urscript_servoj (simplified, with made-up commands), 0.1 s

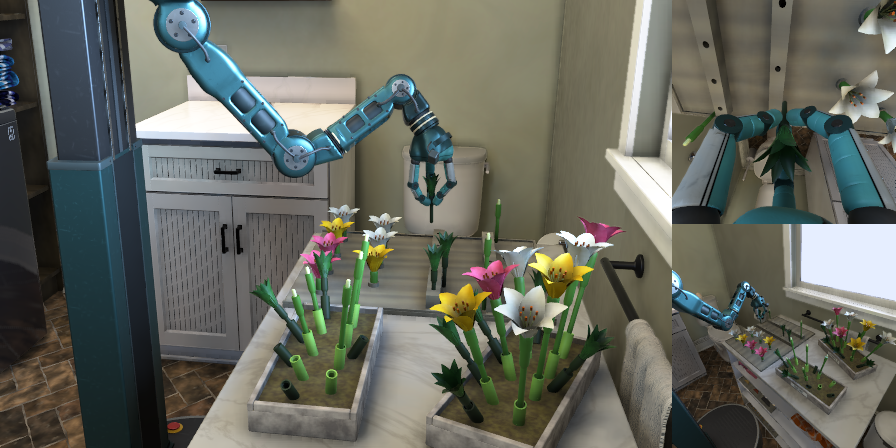R joints -18 32 93 -26 -91 -142, 579 113 130, 5 4 -100, -88 47 -3, 6, tips 0 -11 151, 10 6 150, -9 5 151. Torso joints 673. Base. Camera 527 -1429 585, -10 94 -32, 99 10 0
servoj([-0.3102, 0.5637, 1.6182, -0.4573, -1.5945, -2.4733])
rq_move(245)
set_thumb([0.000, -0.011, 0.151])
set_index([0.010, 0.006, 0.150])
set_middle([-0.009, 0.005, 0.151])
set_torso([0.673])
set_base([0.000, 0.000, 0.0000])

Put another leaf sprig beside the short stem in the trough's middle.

servoj([-0.2188, 0.4752, 1.8313, -0.4453, -1.6751, -2.4822])
rq_move(255)
set_thumb([0.000, -0.001, 0.146])
set_index([-0.002, -0.002, 0.143])
set_middle([0.003, -0.002, 0.143])
